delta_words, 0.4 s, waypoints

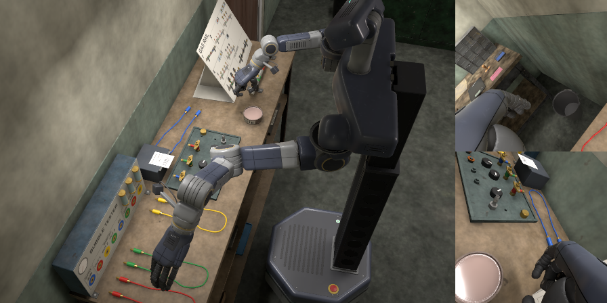R 32 1344 1398, 0 100 0, -91 0 -41, 14, tips 17 27 107, 17 67 108, 7 44 74, -10 40 66, -21 39 60. L -183 1087 511, 0 100 0, 59 -1 81, 96, tips 15 12 123, 21 -106 124, 4 -106 125, -13 -107 122, -28 -104 102. Base. Camera 1428, -3 78 63, 100 3 0

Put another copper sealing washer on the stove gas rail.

R left 47 near 136 ccw 5 close 1t501500500i500500500m500500500r500500499l501499499 L right 0 B500500500
